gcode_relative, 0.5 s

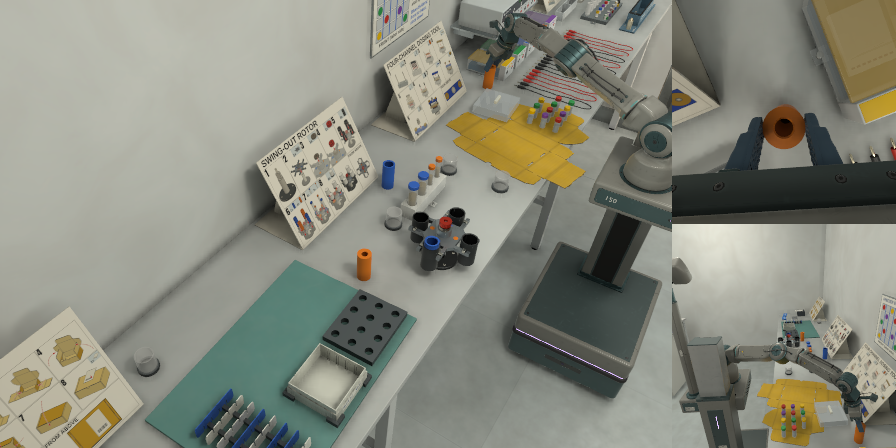R -337 -686 897, -12 -32 -94, -94 33 1, 39. Base. Camera 1800 -2 2083, -60 -41 -69, -55 83 -1

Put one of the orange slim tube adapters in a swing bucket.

G91 G1 X0.0 Y6.1 Z36.4 A0.0 B0.0 C0.0 S33.5
